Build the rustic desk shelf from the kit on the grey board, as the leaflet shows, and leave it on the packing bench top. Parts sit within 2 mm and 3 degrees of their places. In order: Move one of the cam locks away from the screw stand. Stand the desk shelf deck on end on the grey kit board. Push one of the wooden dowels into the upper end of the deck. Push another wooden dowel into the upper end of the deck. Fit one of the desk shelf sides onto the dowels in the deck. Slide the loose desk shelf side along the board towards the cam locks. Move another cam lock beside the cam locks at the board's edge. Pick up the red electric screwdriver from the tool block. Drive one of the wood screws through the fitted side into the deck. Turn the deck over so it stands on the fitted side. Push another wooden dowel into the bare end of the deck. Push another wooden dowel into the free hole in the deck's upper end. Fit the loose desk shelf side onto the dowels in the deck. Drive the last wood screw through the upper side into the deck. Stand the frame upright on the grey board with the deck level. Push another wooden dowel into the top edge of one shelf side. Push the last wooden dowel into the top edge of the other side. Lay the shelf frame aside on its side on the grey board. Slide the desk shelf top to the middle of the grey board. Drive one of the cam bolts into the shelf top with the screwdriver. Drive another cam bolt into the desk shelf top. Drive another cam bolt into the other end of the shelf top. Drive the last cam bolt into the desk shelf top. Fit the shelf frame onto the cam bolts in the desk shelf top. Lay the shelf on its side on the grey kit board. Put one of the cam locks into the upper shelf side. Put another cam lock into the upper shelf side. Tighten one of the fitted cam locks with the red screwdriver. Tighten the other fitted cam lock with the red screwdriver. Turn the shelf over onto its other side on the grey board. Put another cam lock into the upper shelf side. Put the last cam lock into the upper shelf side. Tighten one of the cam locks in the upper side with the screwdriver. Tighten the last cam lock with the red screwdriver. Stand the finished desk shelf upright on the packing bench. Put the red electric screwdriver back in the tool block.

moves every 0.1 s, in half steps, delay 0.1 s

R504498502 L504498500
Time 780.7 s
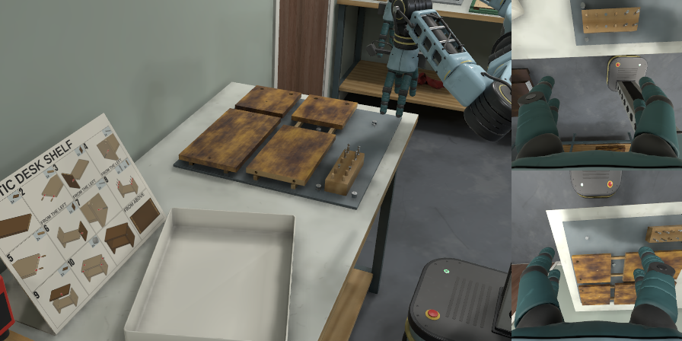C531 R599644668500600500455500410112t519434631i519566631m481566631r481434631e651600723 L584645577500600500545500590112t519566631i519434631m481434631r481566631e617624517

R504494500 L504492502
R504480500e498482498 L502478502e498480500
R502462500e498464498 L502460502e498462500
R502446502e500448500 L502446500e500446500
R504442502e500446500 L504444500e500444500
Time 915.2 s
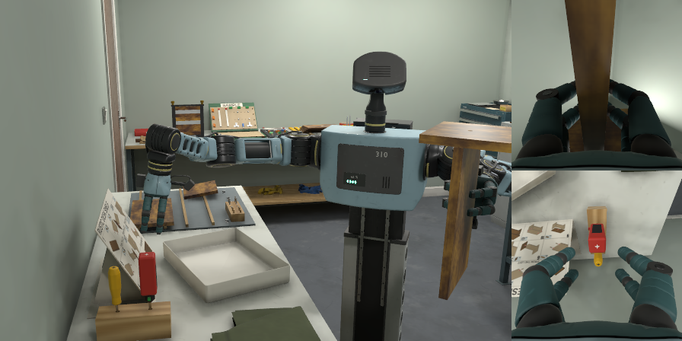C514 R435618556483599498512500401058t519463631i519537631m481536631r481463631e477583624 L605577483446500416584500446008t519509630i519484630m481484630r481509630e701595565

R479538498
hold
R498504503
hold
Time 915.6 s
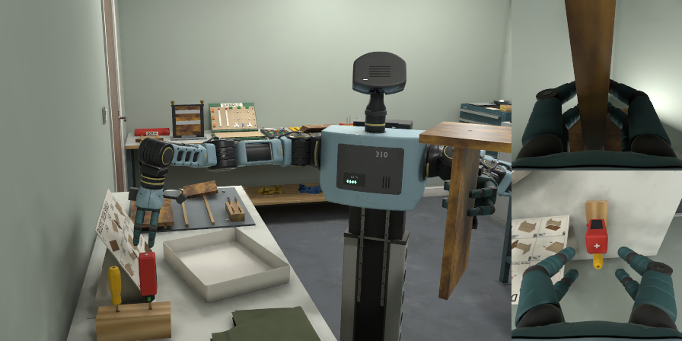C514 R432623555482598498512500401058t519463631i519537631m481536631r481463631e478584623 L605577483446500416584500446008t519509630i519484630m481484630r481509630e701595565

hold
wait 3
R505498503
hold
hold
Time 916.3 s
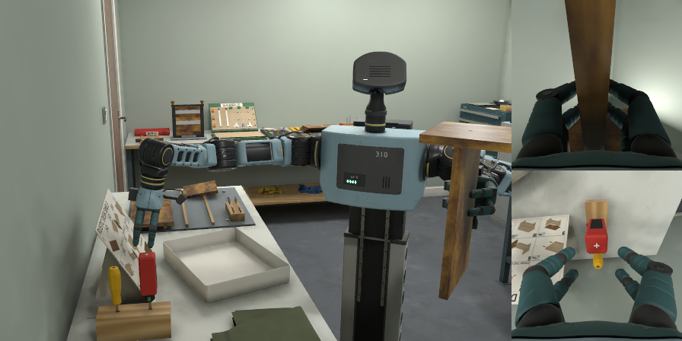C514 R432623555482598498512500401058t519463631i519537631m481536631r481463631e478584623 L605577483446500416584500446008t519509630i519484630m481484630r481509630e701595565

hold
hold
R504516505498498499500
R505536503498496499500
R505562503
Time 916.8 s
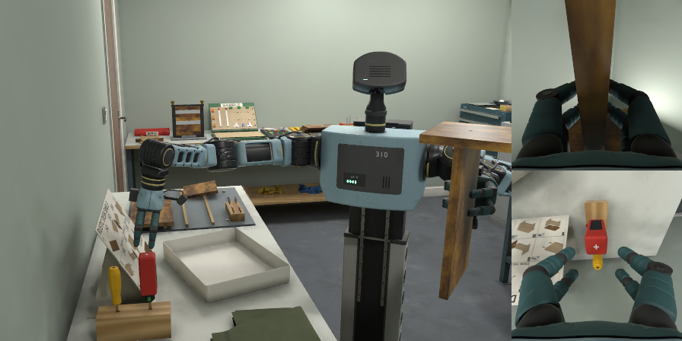C514 R432625555482598497513499401058t519463631i519537631m481536631r481463631e477586624 L605577483446500416584500446008t519509630i519484630m481484630r481509630e701595565

R505578503
R502588504500498500500
R501586506
R502572504
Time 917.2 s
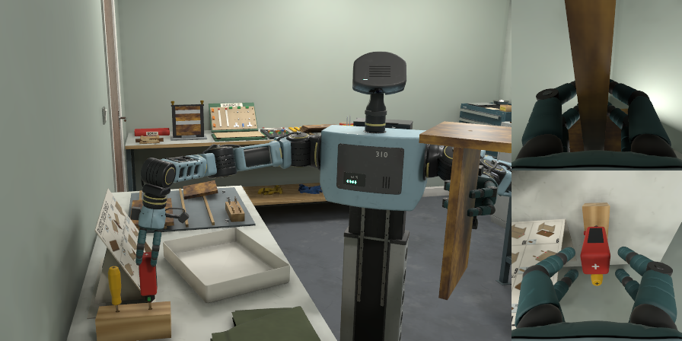C514 R432639555483598497515500401058t519463631i519537631m481536631r481463631e477592625 L605577483446500416584500446008t519509630i519484630m481484630r481509630e701595565

R502554504
R502530504
R501514506
hold
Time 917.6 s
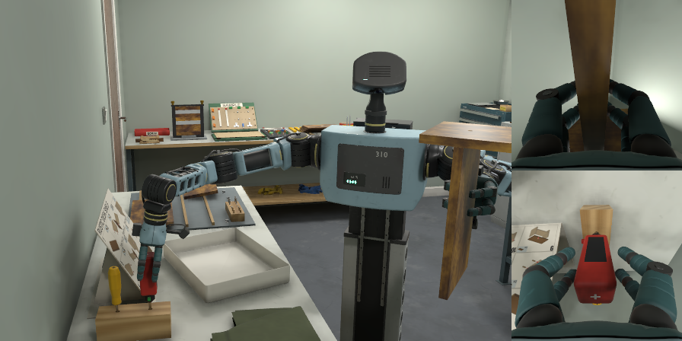C514 R433647555483598497515500401058t519463631i519537631m481536631r481463631e477595626 L605577483446500416584500446008t519509630i519484630m481484630r481509630e701595565

hold
R502498504
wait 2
R499532504499502497500
R498560506501502496500
R498560506
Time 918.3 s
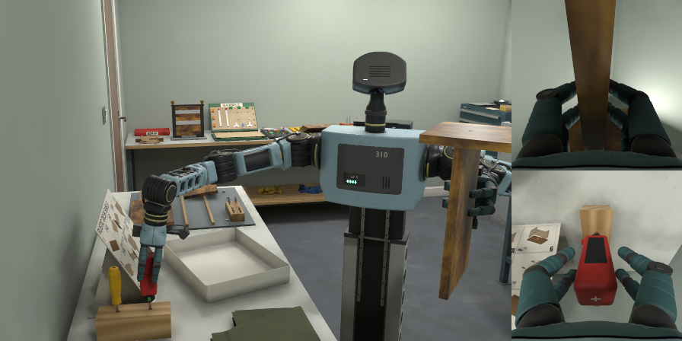C514 R433649555483599497514500401058t519463631i519537631m481536631r481463631e478596625 L605577483446500416584500446008t519509630i519484630m481484630r481509630e701595565

hold
hold
R501502506
Rm500501500
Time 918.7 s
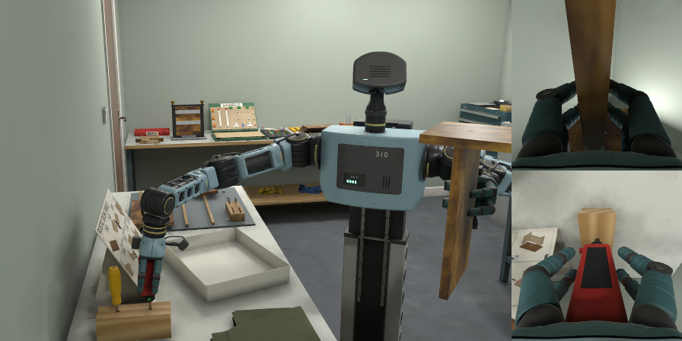C514 R432655555484599498514500401058t519463631i519537631m481536631r481463631e478598624 L605577483446500416584500446008t519509630i519484630m481484630r481509630e701595565

Rt500504500i500496500m500501500
Rt500512500i500488500m500500501
Rt500512500i500488500m500499500
Rt500501500i500497500m500495500r500505500
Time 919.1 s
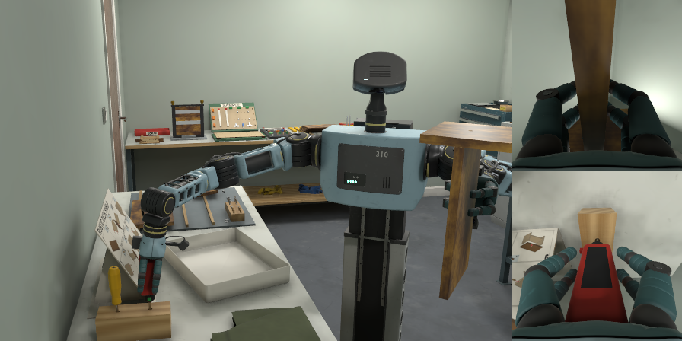C514 R432655555484599497514500401044t519470631i519530631m481537631r481463631e478598624 L605577483446500416584500446008t519509630i519484630m481484630r481509630e701595565

Rt500499499i500497499m500490499r500510499
Rt500500499i500496498r500510499
Rt500501499i500497499r500506499
hold
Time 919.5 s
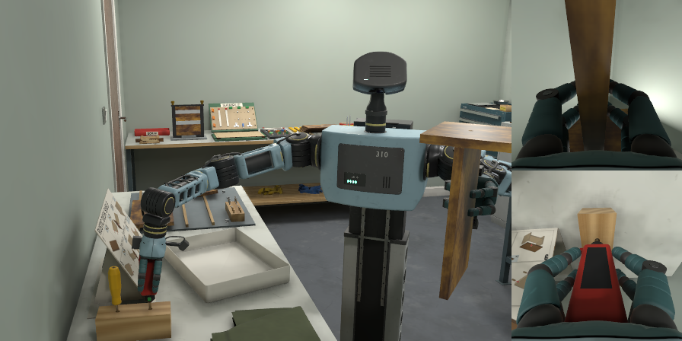C514 R432655555484599497514500401040t519471631i519528631m481529631r481472630e478598624 L605577483446500416584500446008t519509630i519484630m481484630r481509630e701595565

Ri500497499r500502500
Rt500501500i500495499m500496499r500503500
Rt500502500i500494499m500495499r500505500
Rt500503499i500493498m500493498r500506498
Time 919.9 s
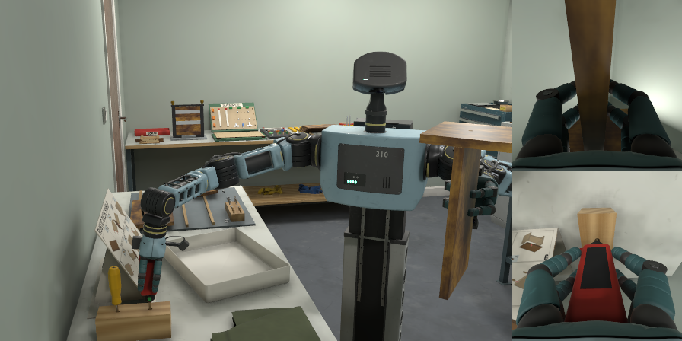C514 R432655555484599497514500401040t519472630i519527631m481528631r481473630e478598624 L605577483446500416584500446008t519509630i519484630m481484630r481509630e701595565

Rt500504499i500492498m500492498r500507498
Rt500505499i500490498m500491498r500508498
Rt500505499i500489497m500490498r500509498
R501490503t500506499i500488497m500489498r500511498e502488494
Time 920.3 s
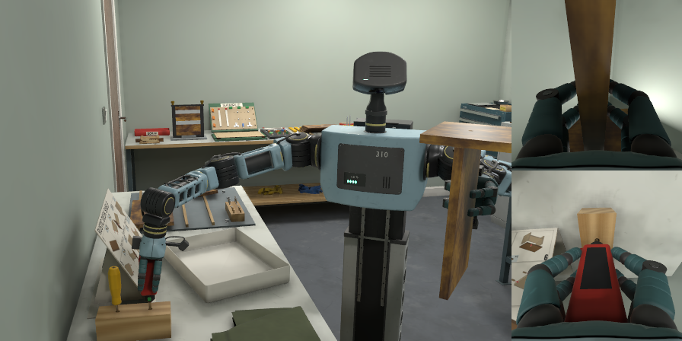C514 R432655555484599497514499401038t519473630i519527630m481527630r481473630e478598624 L605577483446500416584500446008t519509630i519484630m481484630r481509630e701595565

R501468503t500507499i500487496m500487497r500512497
R499436504t500508498i500485496m500486496r500513496
R501400506i500484496m500485496r500515496
R504374508497498501500t500509498i500483495m500484495r500516495
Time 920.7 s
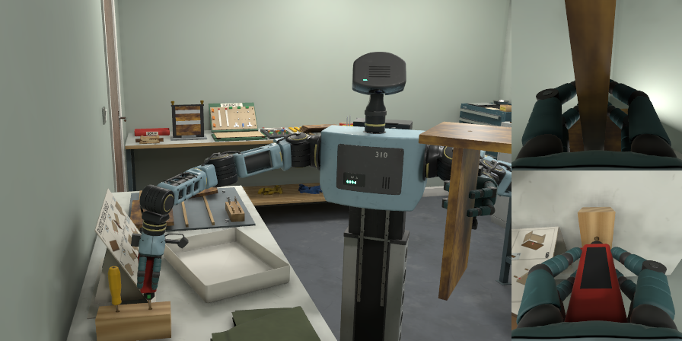C514 R432650555485599498514500401037t519473630i519526630m481527630r481474630e477594625 L605578483446500416584500446008t519509630i519484630m481484630r481509630e701595565

R509364508497490505500t500510498i500482495m500483495r500517495
R513364509493482510500t500511497i500481493m500481494r500518494
R517370507491472513500t500512497i500479493m500480494r500520494
R520372509489466517500i500478492m500479493r500521493
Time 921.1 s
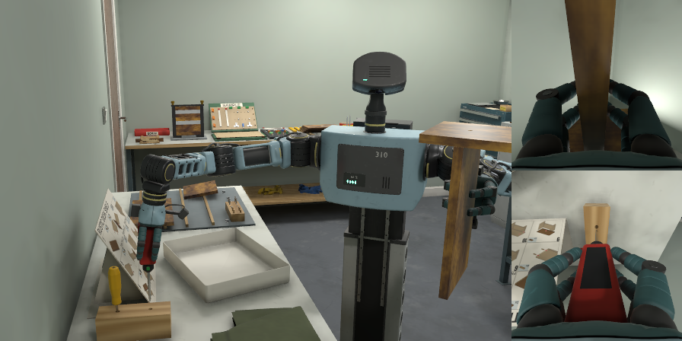C514 R433628556482598494520498402036t519473630i519526630m481526630r481474630e475587629 L605577483446500416584500446008t519509630i519484630m481484630r481509630e701595565

R522374510489462517500t500513496i500477492m500478492r500522492
R525376512489460519500t500514496i500476491m500477492r500523492e491466530
R533378512489460519500t500515495i500475490m500475491r500525491e494468530
R542384516489460519500t500516495i500473489m500474490r500526490e494470537
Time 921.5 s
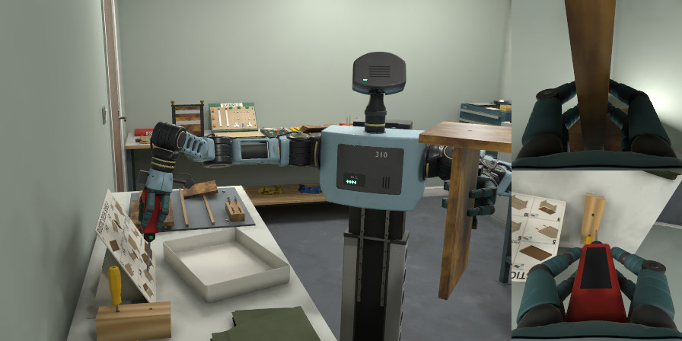C514 R436607556474595483542495409036t519473630i519526630m481526630r481474630e473582635 L605577483446500416584500446008t519509630i519484630m481484630r481509630e701595565

R561394520488462518500 L502496504
R580408525489462517500t500517495i500471488m500472489r500528489
R598426530490466515500t500518494i500470487m500471488r500529488
R610446533491468513500i500469486m500470487r500530487
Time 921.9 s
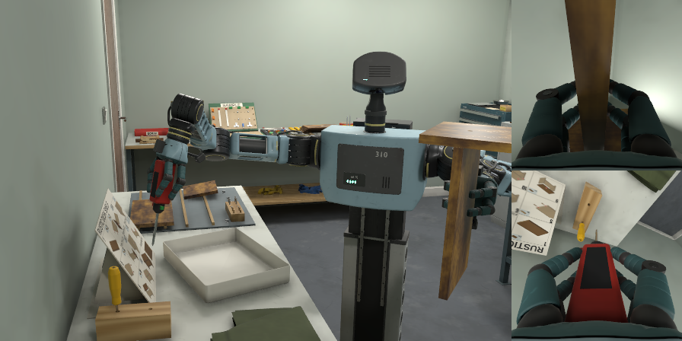C514 R447590559469590470561495421036t519474630i519526630m481526630r481474630e472579643 L605578483446500416584500446008t519509630i519484630m481484630r481509630e701595565

R621462536492472512500t500519493i500468485m500469486r500531486
R625472536493474510500t500520493i500467485m500468486r500532486
R628476536493476510500t500521493i500466484m500467485r500533485
R625480536494478508500t500522492i500465483m500466484r500534484
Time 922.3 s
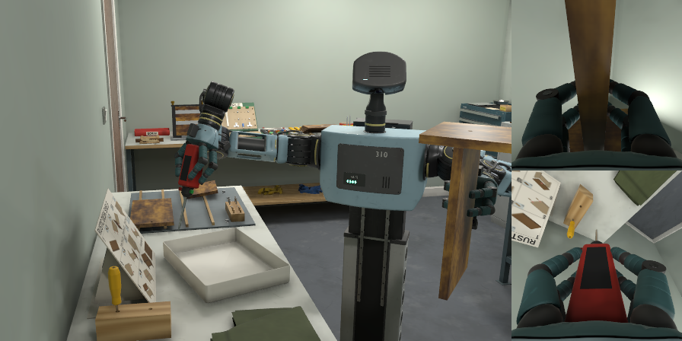C514 R467584564467586461574497433035t519474630i519526630m481526630r481475630e471579648 L605578483446500416584500446008t519509630i519484630m481484630r481509630e701595565

R617482533494478508500i500464482m500465483r500535483
R604484532496480507500t500523491i500463481m500464482r500536482e502488497
R586486527497484505500t500524491i500462480m500463481r500537481e502488494
R563490521498488503500t500524490i500461479m500462480r500538480e502488494
